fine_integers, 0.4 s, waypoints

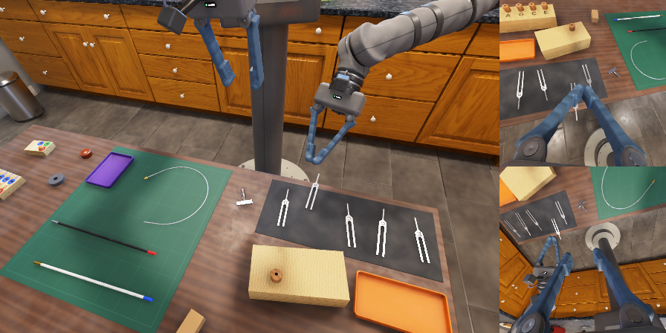R 548 -87 310, -13 16 -98, -44 -89 -9, 44. L 582 63 117, 54 -41 -74, -63 -78 -3, 0. Camera 991 -71 557, -67 -2 -74, 3 100 -5
54761,-8708,30984,-29252,6681,2505,4384,58231,6342,11653,25774,-9251,10176,0

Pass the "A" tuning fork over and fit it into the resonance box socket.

54730,-8722,30994,-29249,6672,2454,4384,54818,9580,4086,29127,-6589,6172,1800
